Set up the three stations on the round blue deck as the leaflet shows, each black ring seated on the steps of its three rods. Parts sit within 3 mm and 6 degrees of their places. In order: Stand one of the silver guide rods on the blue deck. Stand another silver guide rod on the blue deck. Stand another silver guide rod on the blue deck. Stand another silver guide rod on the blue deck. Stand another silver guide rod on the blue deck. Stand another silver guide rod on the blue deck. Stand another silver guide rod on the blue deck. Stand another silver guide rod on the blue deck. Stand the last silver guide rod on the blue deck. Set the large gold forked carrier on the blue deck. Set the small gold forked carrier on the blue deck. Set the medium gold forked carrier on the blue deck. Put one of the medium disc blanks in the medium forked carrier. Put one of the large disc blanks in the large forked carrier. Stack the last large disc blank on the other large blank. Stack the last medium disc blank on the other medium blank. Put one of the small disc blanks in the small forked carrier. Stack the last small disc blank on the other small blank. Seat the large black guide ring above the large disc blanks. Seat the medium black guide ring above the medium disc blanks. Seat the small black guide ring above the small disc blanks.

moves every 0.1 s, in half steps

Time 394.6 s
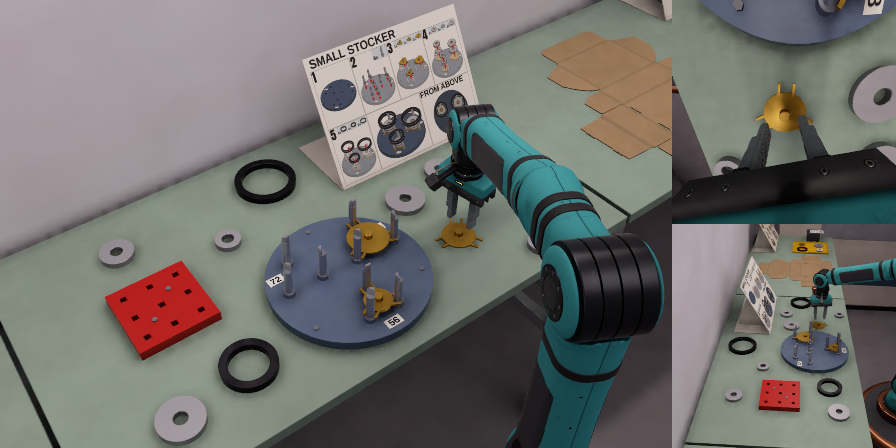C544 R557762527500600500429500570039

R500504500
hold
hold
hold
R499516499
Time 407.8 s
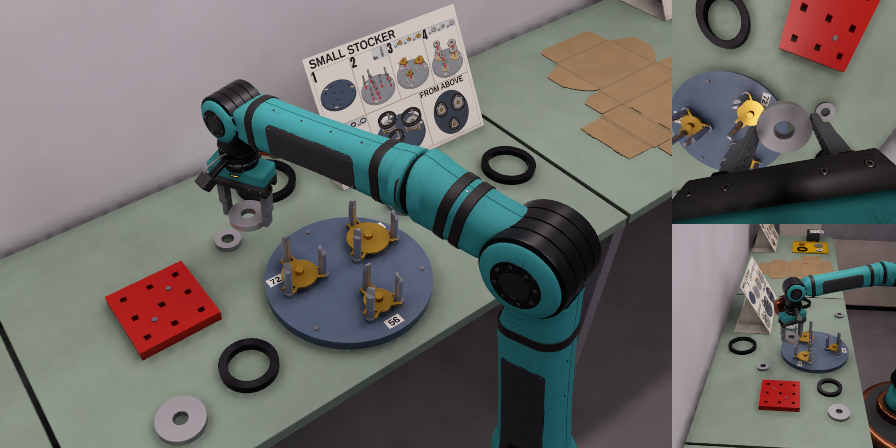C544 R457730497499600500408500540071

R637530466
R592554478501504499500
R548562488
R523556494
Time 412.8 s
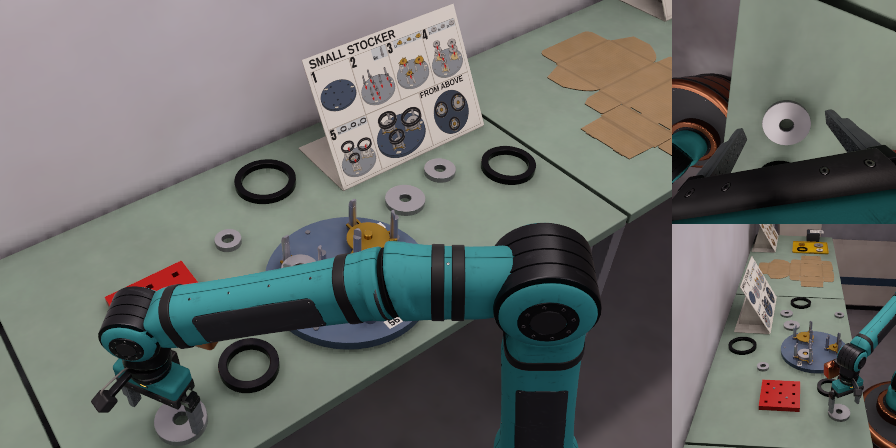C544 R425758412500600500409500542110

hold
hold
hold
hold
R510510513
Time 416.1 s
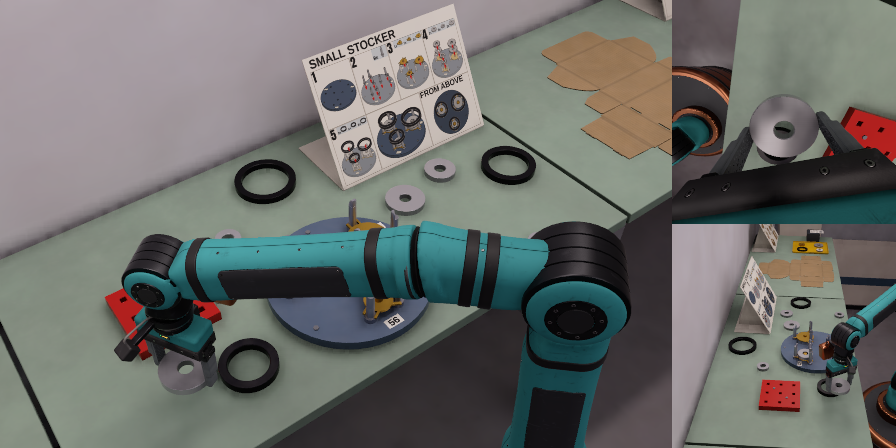C544 R435743426500600499409500542087

R603414621
R611438629
R616458636
R618472639
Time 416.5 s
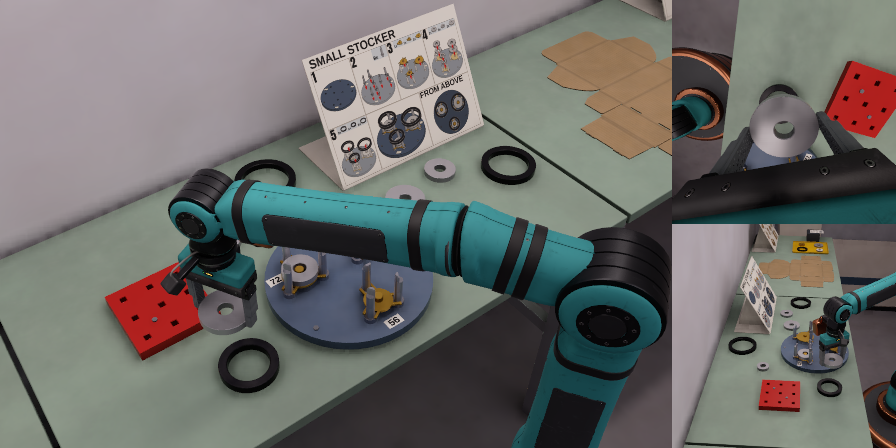C544 R451731446499600499409500542087

R620484641
R621492642
R621496642
R623498643
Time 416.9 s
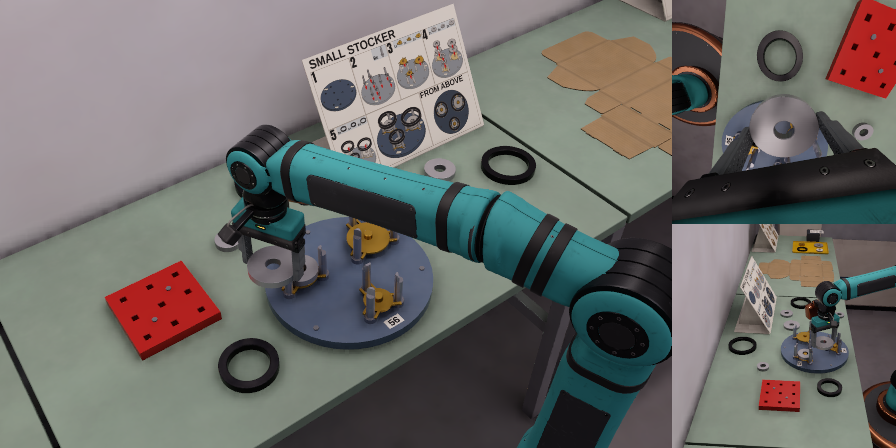C544 R469729469499600499409500542087

R623498643
R624500642
R621500642
R621500642
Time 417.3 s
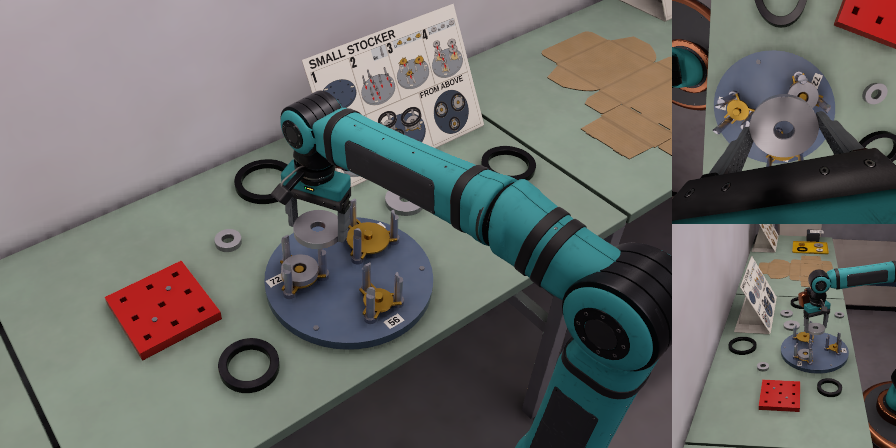C544 R488730491499600499409500542087

R621502642
R616508636
R591532604
R561556569
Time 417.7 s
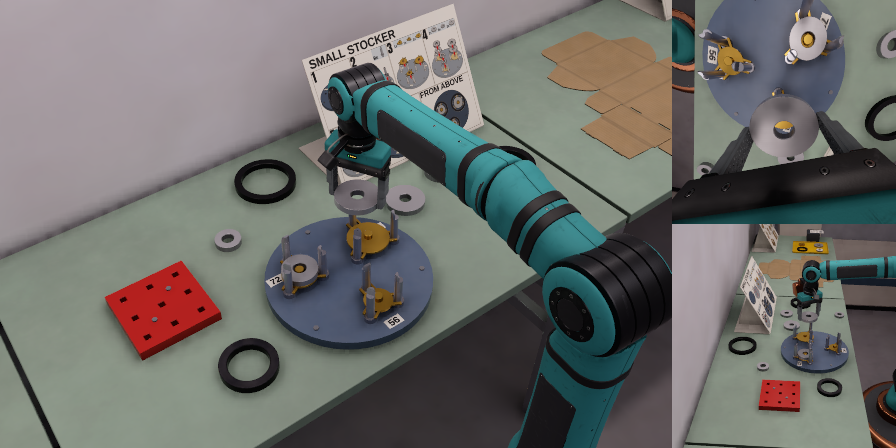C544 R505731512499600499409500542087

R533564535
R516556515
R507540504
R503524500
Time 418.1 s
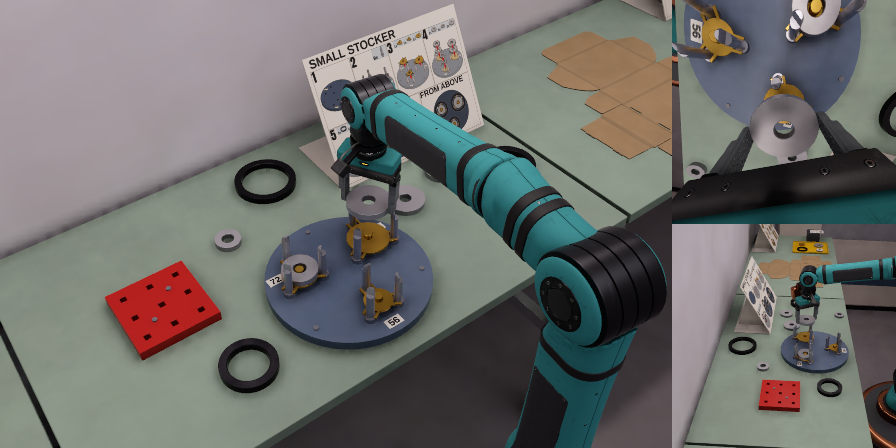C544 R509740517500600499409500542087

hold
hold
hold
hold
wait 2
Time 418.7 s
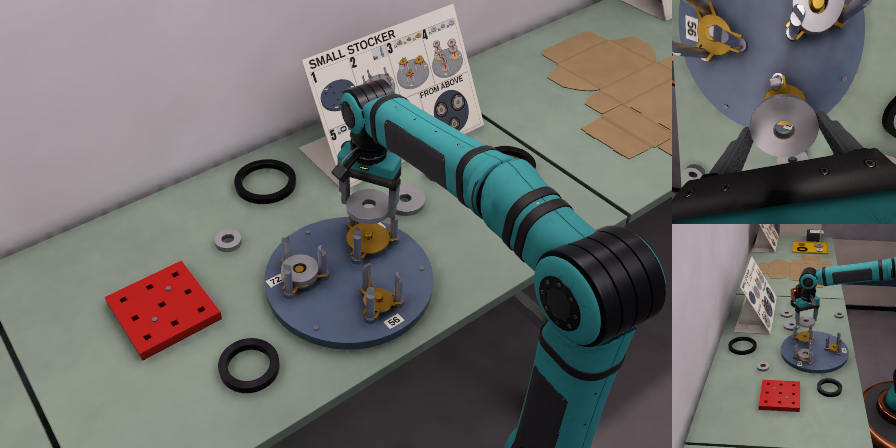C544 R509742517500600499409500542087

R500498497
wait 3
R500508497
R500522497
R500536497
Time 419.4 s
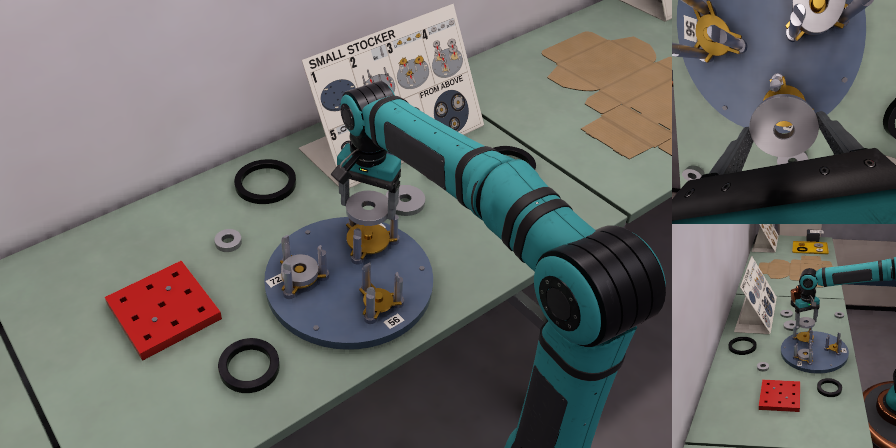C544 R509744517500600499409500542087

R501548499
R501566499
R501576499
R501572499
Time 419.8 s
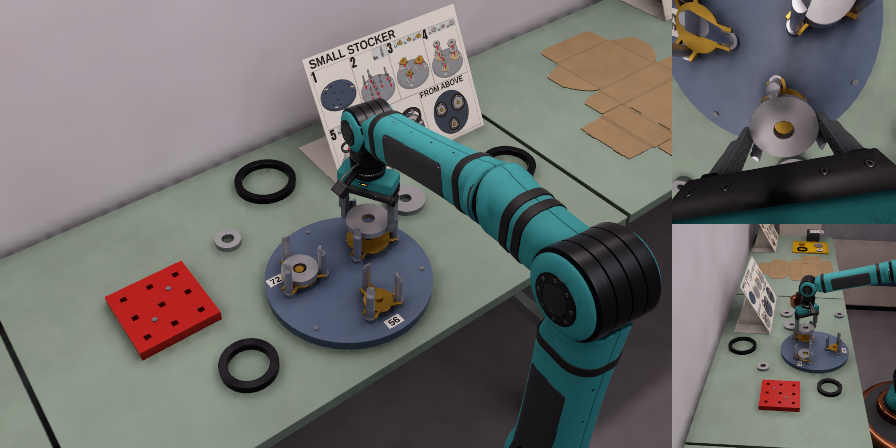C544 R509754517500600499409500542087

R501554499
R500534497
R500518497
hold
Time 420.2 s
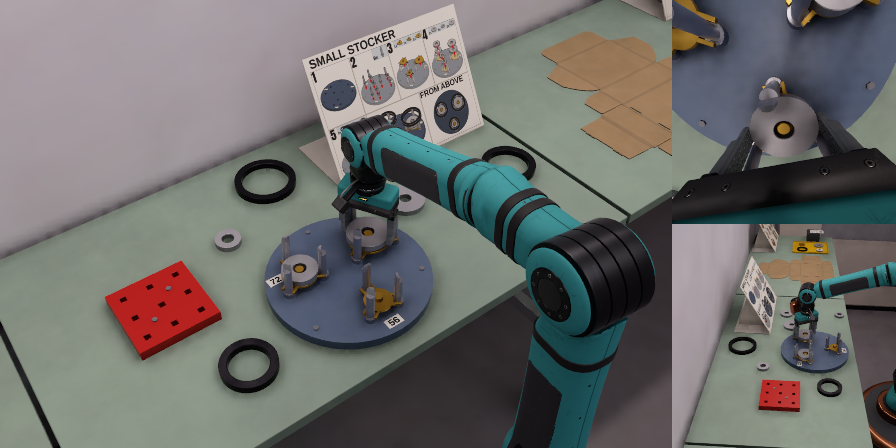C544 R509761517500600499409500542087

R501502499
hold
hold
R501500499500500500514
R501500499500500500506
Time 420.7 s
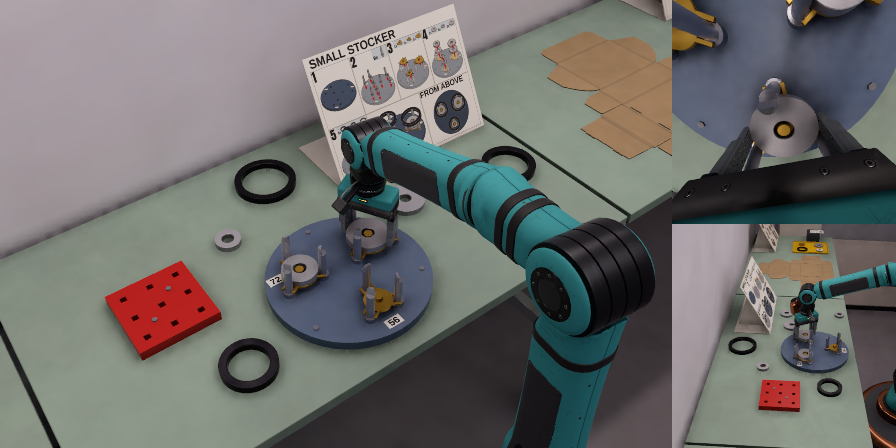C544 R509762516500600500409500542093

hold
hold
R501486499
R501462499
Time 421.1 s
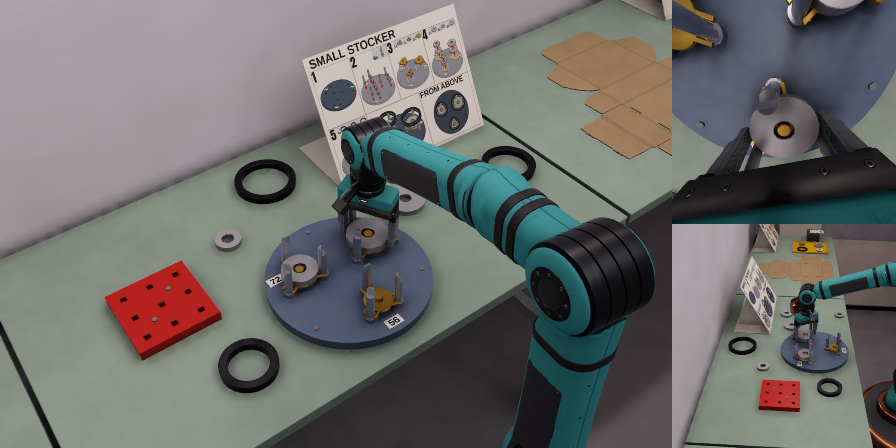C544 R509762516500600499409500542093

R501426499
R503386500
R510360515
R526352539
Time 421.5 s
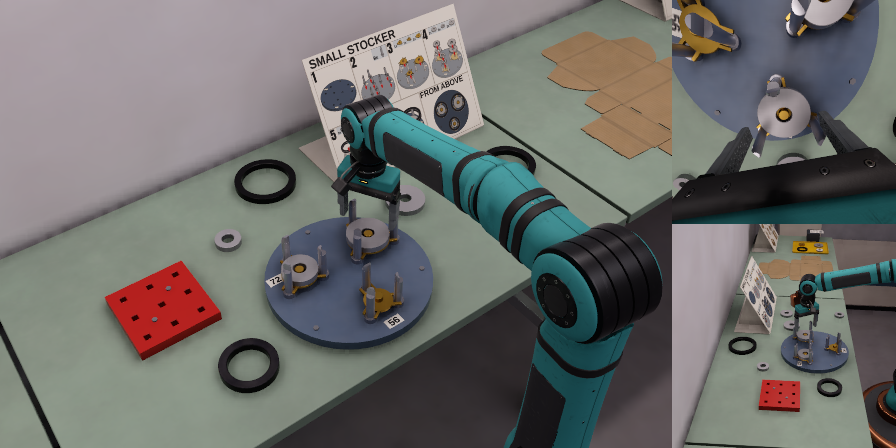C544 R509747517500600500409500542093

R546380576500500500516
R566424610
R580478632
R586524641
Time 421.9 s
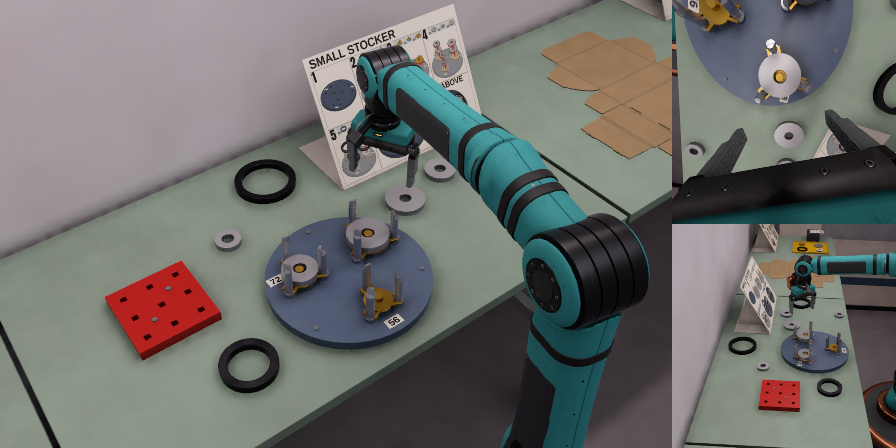C544 R517732532500600500409500542109

R582568631
R569604610
R550626580
R533630549
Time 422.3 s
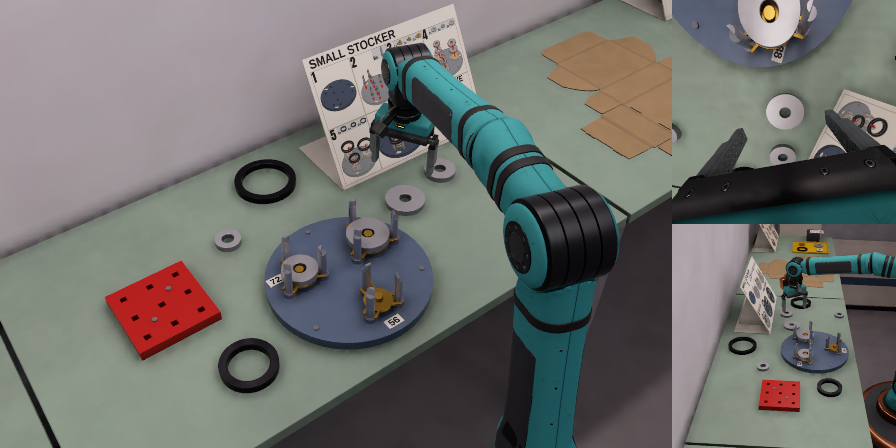C544 R528746550499600499409500542109

R519612527
R510584510
R504556504
R503532500
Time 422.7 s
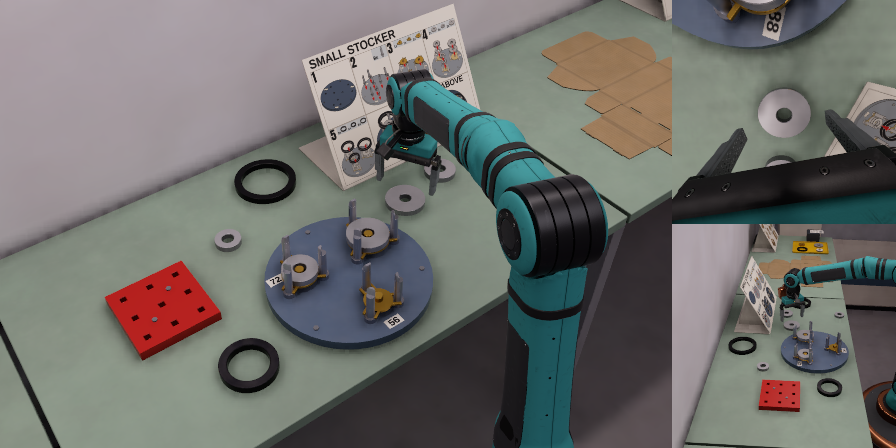C544 R530761554500600499409500542109

R501516499
hold
R500502497
hold
